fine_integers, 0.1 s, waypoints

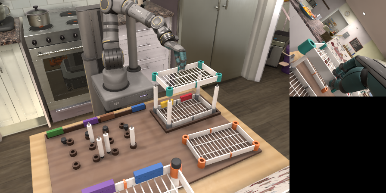R 411 182 201, 43 -9 -90, 90 10 42, 0, tips 16 36 104, 23 47 106, 6 47 106. Base. Camera 1136 -308 663, -75 33 -57, 43 90 -3
41083,18215,20140,18570,20046,3277,0,1573,3649,10433,2285,4727,10610,563,4654,10552,0,0,0

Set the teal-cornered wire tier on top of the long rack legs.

40721,18386,19340,18557,20026,3296,30,2225,6301,9010,1590,2931,9786,379,2909,9370,4,9,0
